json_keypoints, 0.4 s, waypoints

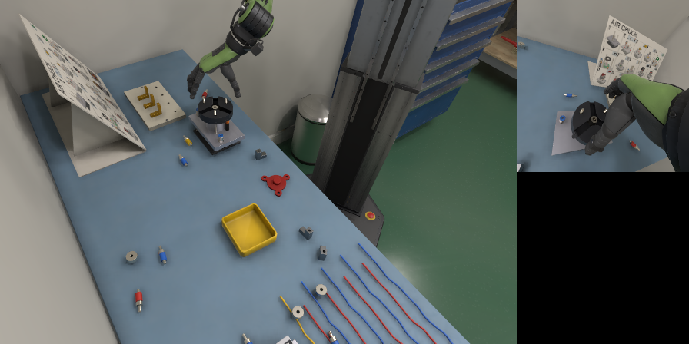R 338 -384 164, 9 5 -99, 51 -86 1, 96, tips 15 -15 122, 21 108 123, 4 107 124, -13 109 120. Base. Camera 1006 31 758, -60 -24 -76, -43 90 6
{"arm": {"points": [326.8, -389.8, 283.4, 308.4, -334.6, 163.5, 367.9, -434.1, 164.6], "thumb": [14.8, -14.9, 121.7], "index": [20.8, 108.3, 123.1], "middle": [3.7, 106.9, 124.1], "ring": [-12.9, 108.9, 120.1]}, "base": [0.0, 0.0, 0.000]}

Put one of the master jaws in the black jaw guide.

{"arm": {"points": [326.3, -389.2, 283.4, 314.9, -344.8, 163.3, 361.5, -424.1, 164.8], "thumb": [15.7, -13.2, 122.6], "index": [15.8, 106.3, 123.1], "middle": [5.6, 43.2, 77.1], "ring": [-10.2, 39.1, 70.1]}}
